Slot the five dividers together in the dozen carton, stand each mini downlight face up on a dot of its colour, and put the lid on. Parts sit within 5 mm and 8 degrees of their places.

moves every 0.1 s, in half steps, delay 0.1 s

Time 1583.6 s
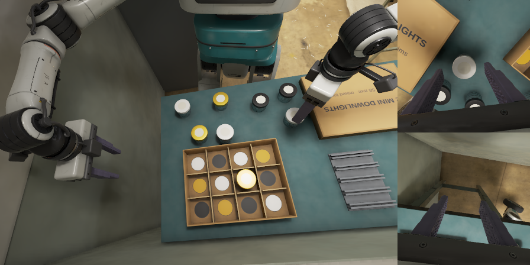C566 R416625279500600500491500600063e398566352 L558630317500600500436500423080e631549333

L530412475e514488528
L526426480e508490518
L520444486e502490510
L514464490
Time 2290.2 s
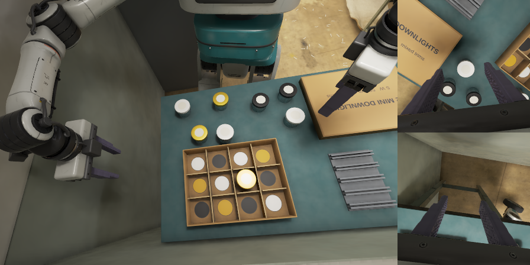C566 R416625279500600500491500600063e398566352 L564611312500600500436500423080e634547339

L466584529e484502474
L466592529
L470586525
L478574518
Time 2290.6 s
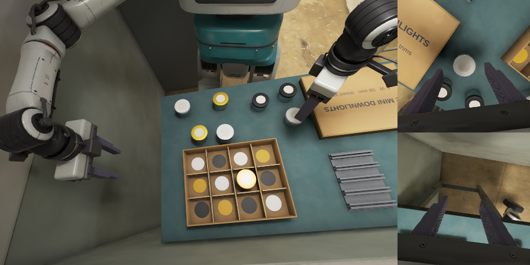C566 R416625279500600500491500600063e398566351 L557629318501600500436501423080e630548333

L488556510
L494538506
L498518502
L500506500
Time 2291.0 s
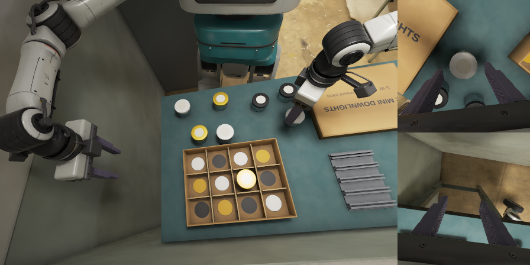C566 R416625279500600500491500600063e398566351 L555641320500600500436500423080e626551327

hold
hold
L506484496
L512466490e514486520
L518446484
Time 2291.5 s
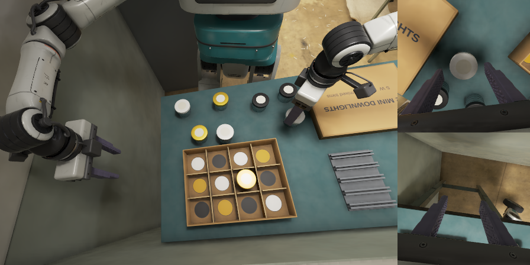C566 R416625279500600500491500600063e398566352 L555640320500600500436500423080e627551328

L522430480
L528414476
L532406473
L530412475
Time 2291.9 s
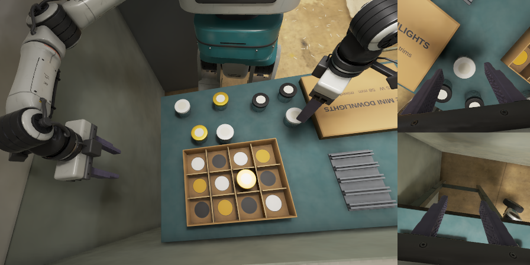C566 R416625279500600500491500600063e398566352 L560625315500600500436500423080e632549335

L526424480e508484520
L520444486e504484514
L512464490
L506482494
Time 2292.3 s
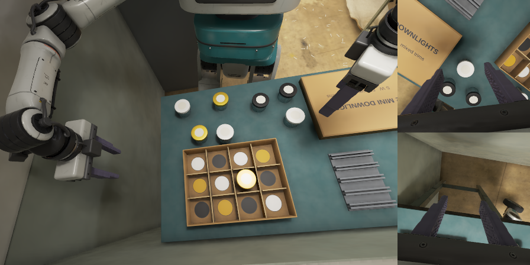C566 R416625279500600500491500600063e398566352 L566608311500600500436500423080e635546340

hold
hold
hold
L492516506
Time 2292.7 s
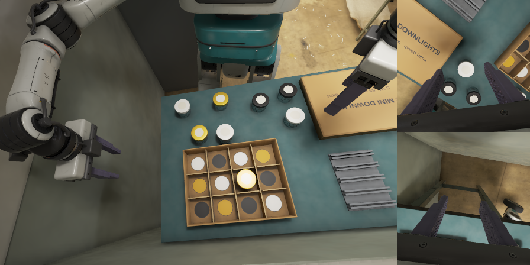C566 R416625279500600500491500600063e398566352 L566606310500600500436500423080e635546340

L486534512
L478554518
L470570525
L466584527e482504472
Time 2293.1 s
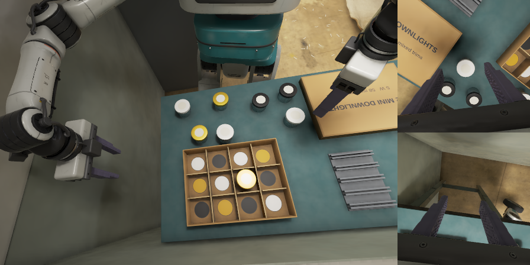C566 R416625279500600500491500600063e398566352 L563615313500600500436500423080e634547338

L464592529e475504464
L470586525e477510464
L480574518e477516468
L488556510e486514478
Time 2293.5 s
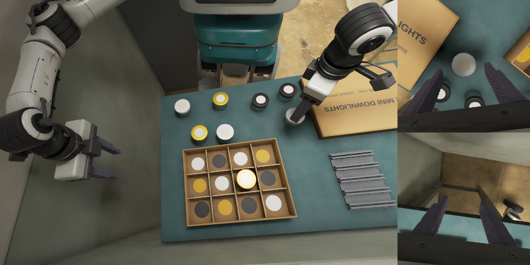C566 R416625279500600500491500600063e398566352 L556634319501600500436500423080e628548331

L494538506
L498520502
hold
hold
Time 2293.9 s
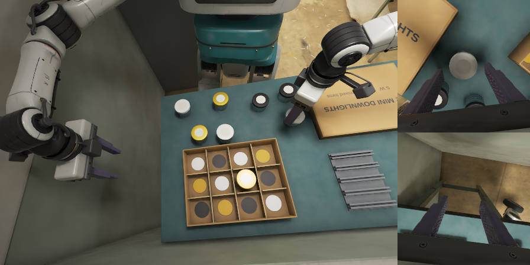C566 R416625279500600500491500600063e398566351 L555641320500600500436500423080e626550327

hold
L506484496
L512468490
L518448484
L524430480
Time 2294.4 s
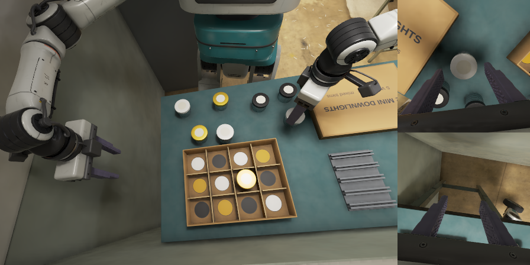C566 R416625279500600500491500600063e398566351 L556637319500600500436500423080e628550329

L528412476
L530406473e523484536
L530412477e517484530
L526424480e508488518
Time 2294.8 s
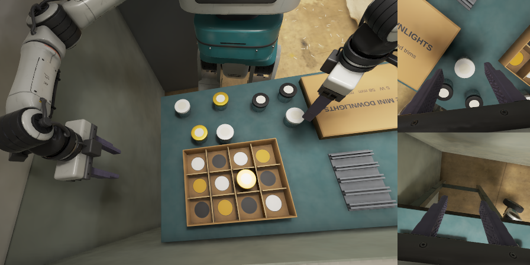C566 R416625279500600500491500600063e398566352 L562619314499600500436499423080e634548337

L518444484e504490510
L512464490e500490506
L506482496
L502496498
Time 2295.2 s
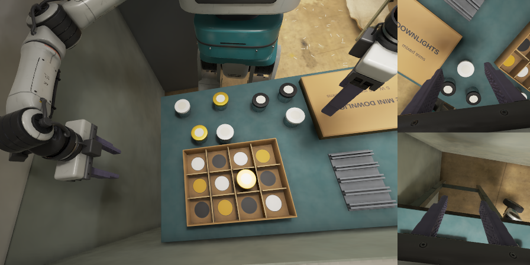C566 R416625279500600500491500600063e398566352 L566606310499600500436500423080e635546341

hold
hold
L494516506
L486532512
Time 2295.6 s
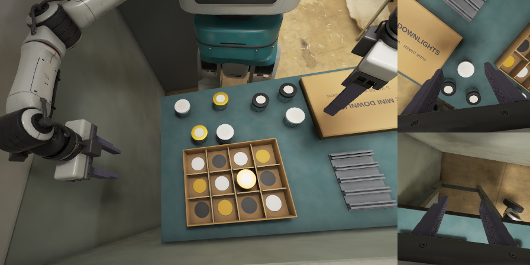C566 R416625279500600500491500600063e398566351 L566606310500600500436500423080e635545341

L478554518
L472570522
L466584527
L464592529e473504462
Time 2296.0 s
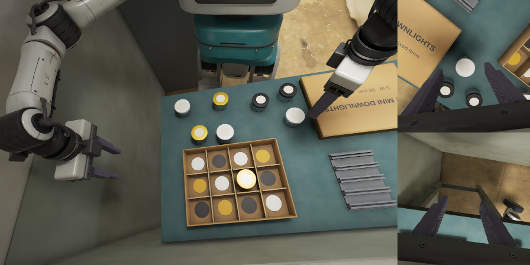C566 R416625279500600500491500600063e398566351 L561619315500600500436500423080e633547337

L470586525e475506464
L480574518e479512470
L488556510
L494538504
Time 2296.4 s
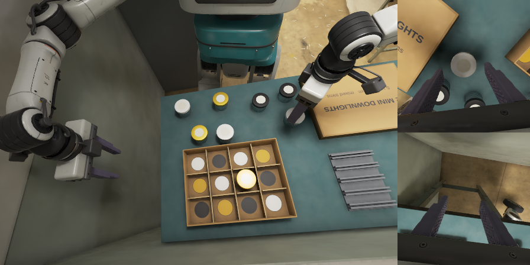C566 R416625279500600500491500600063e398566351 L555637319501600500436500423080e627548329

L498520502
hold
hold
hold
L506484496
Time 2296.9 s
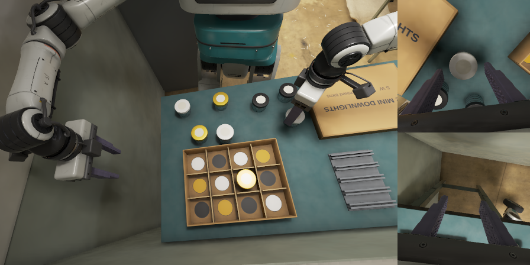C566 R416625279500600500491500600063e398566351 L555641320500600500436500423080e626550327

L512468490
L516446484
L524430480
L530414475
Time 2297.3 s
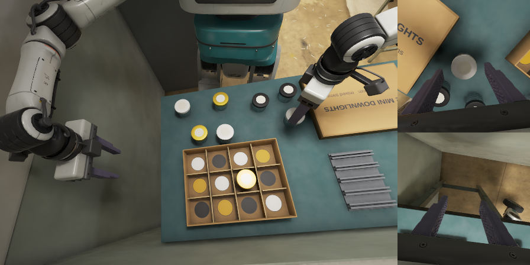C566 R416625279500600500491500600063e398566352 L557634318500600500436500423080e629549331

L532406473e525484538
L528412476e514482528
L524424480e508486518
L520444486e504490512
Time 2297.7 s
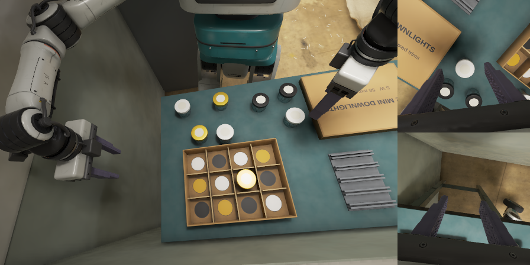C566 R416625279500600500491500600063e398566351 L563615313499600500436499423080e634547339

L514464490
L506484494
hold
L500500500
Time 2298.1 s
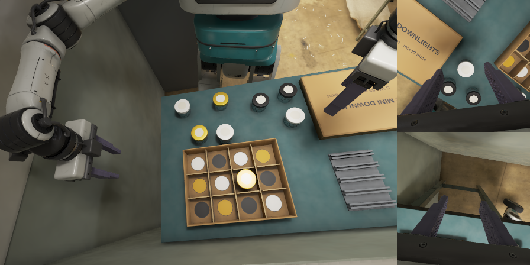C566 R416625279500600500491500600063e398566352 L566606310500600500436500423080e635546341

hold
L498502502
L494514504
L488532510
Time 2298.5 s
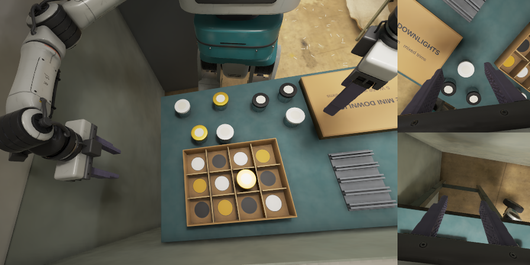C566 R416625279500600500491500600063e398566351 L566606310500600500436500423080e635545341

L478554518
L470570525
L466584529e481506470
L464592529e477504464
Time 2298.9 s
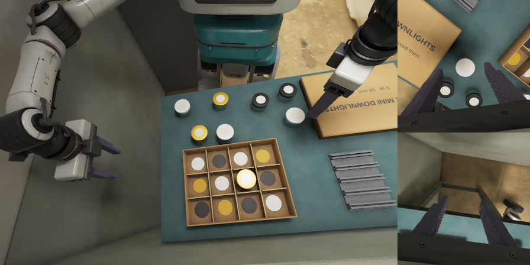C566 R416625279500600500491500600063e398566351 L561619315500600500436500423080e633547337

L470586525e475508464
L480574518e477514468
L488556510
L494538506
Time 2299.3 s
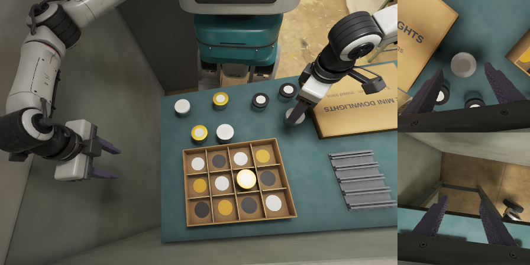C566 R416625279500600500491500600063e398566351 L555637319501600500436501423080e627548329

L498520502
Le504512500
hold
hold
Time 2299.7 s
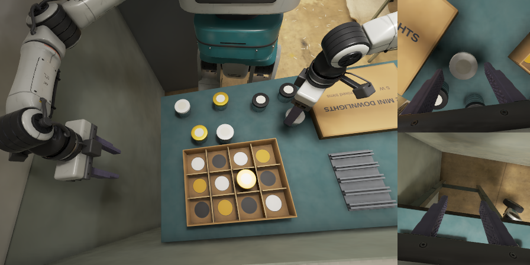C566 R416625279500600500491500600063e398566352 L555641320500600500436500423080e626551327

L504484496
L510466490
L518446484
L524430482
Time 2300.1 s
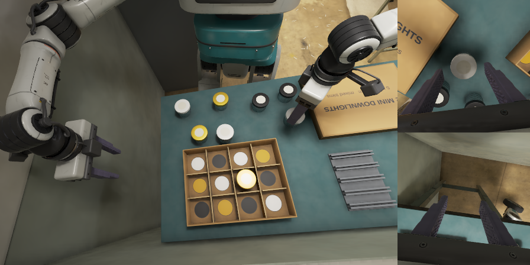C566 R416625279500600500491500600063e398566352 L556636318500600500436500423080e628551329

L530416477
L532406473e525484538
L530412475e517482530
L526424480
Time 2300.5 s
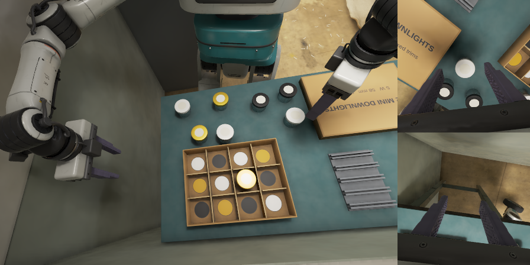C566 R416625279500600500491500600063e398566352 L563617313499600500436499423080e634548337

L520444484500500498500
L512464488
L506484496
L502496498
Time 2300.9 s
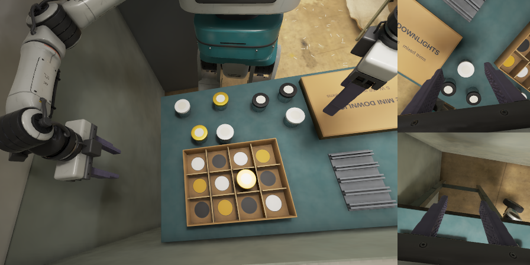C566 R416625279500600500491500600063e398566352 L566606310500600500436500423080e635547340

hold
hold
L494514506
L486532512
L476554518
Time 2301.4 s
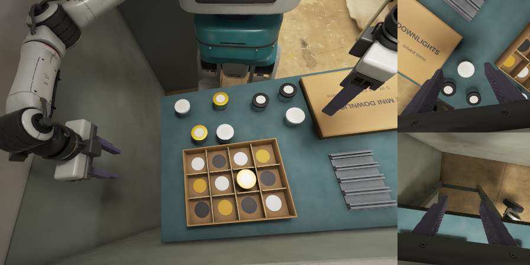C566 R416625279500600500491500600063e398566352 L566608311500600500436500423080e635547340

L470570523
L466584527e482504472
L464592529e475504464
L470586525e475510464
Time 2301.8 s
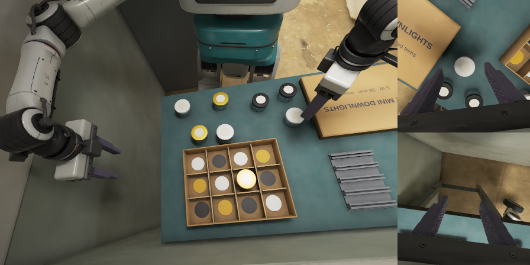C566 R416625279500600500491500600063e398566351 L559624316501600500436500423080e632548335

L478574518e477514468
L488556510e486514478
L494538506
L498520502
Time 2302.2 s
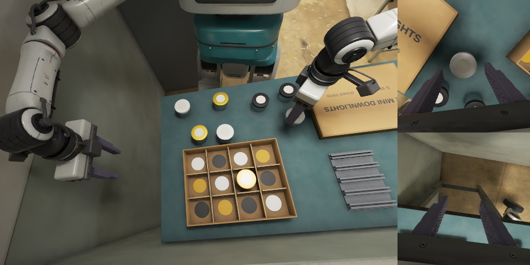C566 R416625279500600500491500600063e398566351 L555639320500600500436500423080e627550328

hold
hold
hold
hold
L504484496
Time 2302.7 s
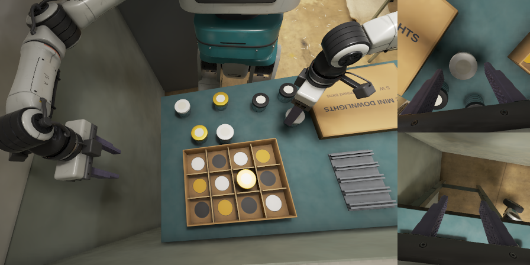C566 R416625279500600500491500600063e398566352 L555641320500600500436500423080e626551327

L510468490
L518448484
L524430480
L530414477
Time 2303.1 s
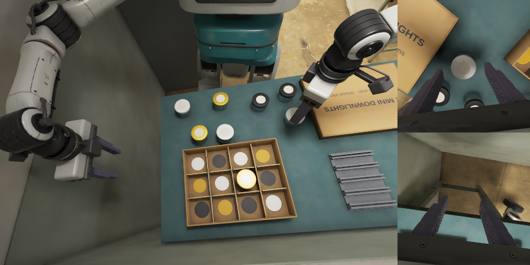C566 R416625279500600500491500600063e398566352 L558632317500600500436500423080e629550331

L532406475e523484538
L530412475e515480530
L526424480
L520444484
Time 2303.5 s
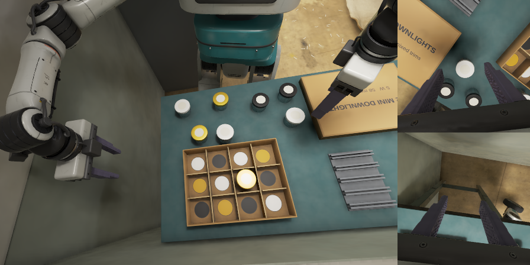C566 R416625279500600500491500600063e398566352 L564613312499600499436499423080e634547339

L512464490
L506482494
hold
L500500500
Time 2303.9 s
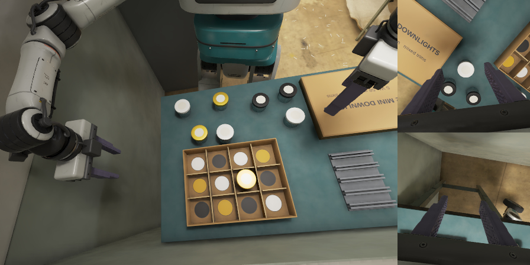C566 R416625279500600500491500600063e398566352 L566606310500600500436500423080e635546340

hold
L498504502
L494516504
L486532510
L478552518
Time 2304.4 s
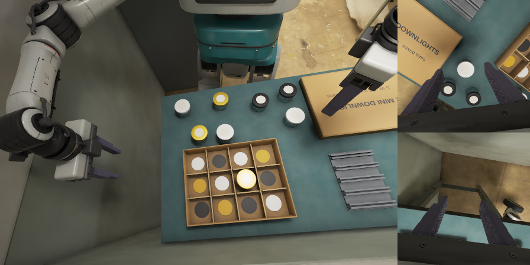C566 R416625279500600500491500600063e398566351 L565608311500600500436500423080e635546340

L470570525
L466584529e482504472
L465592531e475504464
L470586525e477510464
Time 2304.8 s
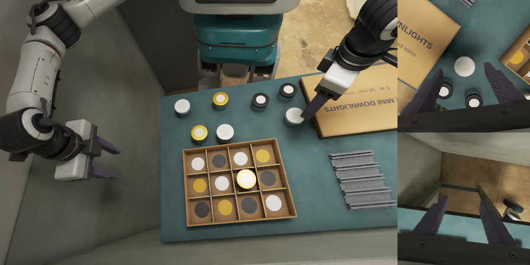C566 R416625279500600500491500600063e398566351 L559624316501600500436500423080e632547335

L480574518e477518468
L488556510e486516478
L494538504e490512486
L498520500e496506494
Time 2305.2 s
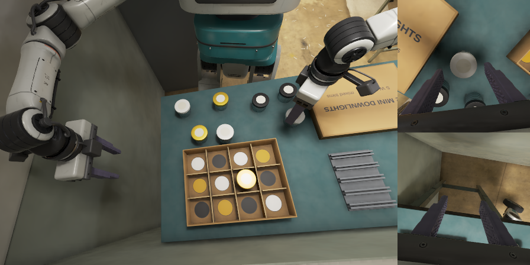C566 R416625279500600500491500600063e398566351 L555639320500600500436500423080e626550328

hold
hold
hold
hold
L504484496
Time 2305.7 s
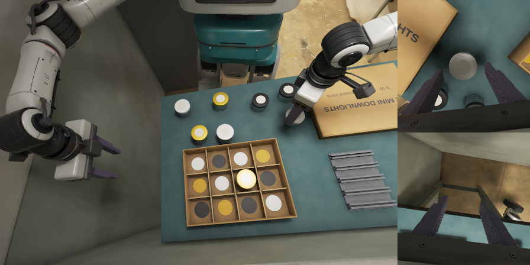C566 R416625279500600500491500600063e398566352 L555641320500600500436500423080e626551327

L510466492
L518448486
L524430482
L530414475
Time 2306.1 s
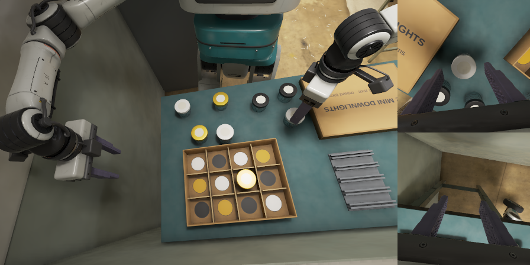C566 R416625279500600500491500600063e398566352 L558632317500600500436499423080e629550331

L532406473
L530412475e514484528
L526424480e506482520
L520444484
